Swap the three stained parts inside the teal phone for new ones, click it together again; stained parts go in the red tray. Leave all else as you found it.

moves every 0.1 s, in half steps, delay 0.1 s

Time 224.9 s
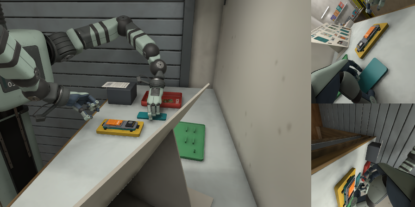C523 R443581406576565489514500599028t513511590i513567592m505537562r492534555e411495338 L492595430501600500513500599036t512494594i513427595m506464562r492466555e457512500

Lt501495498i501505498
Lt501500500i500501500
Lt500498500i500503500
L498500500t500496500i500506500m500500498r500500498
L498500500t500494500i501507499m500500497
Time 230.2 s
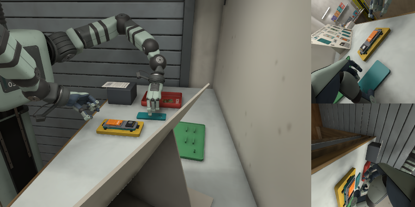C523 R443581406576565489514500599028t513511590i513567592m505537562r492534555e411494338 L491590430500600500513500599037t512494595i512426597m506464562r492466555e456510502

Lt502514508i501487506
Lt501510503i501494502
Lt499505500i500497500
Lt499502499i500499500
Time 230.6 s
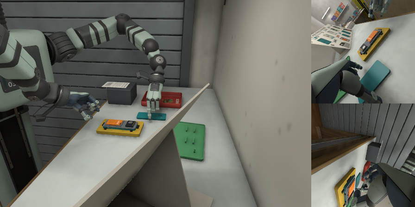C523 R443581406576565489514501599028t513511590i513567592m505537562r492534555e411494338 L491590430500600500513500599058t514509604i513412604m506464562r492466555e456510502

hold
hold
L498502498t499495501i500501501
L498504498500498500500t499491501i500505501
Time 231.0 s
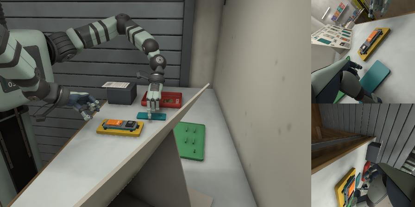C523 R443581406576565489514501599028t513511590i513567592m505537562r492534555e411494338 L491590430500600500513500599060t513510603i513411604m506464562r492466555e456510502

L496506498t500491501i500508501
L496508500500498500500t500493501i500508501
L496508500500498500500t500496500i500507500
L498506498500498500500t500494501i500505501
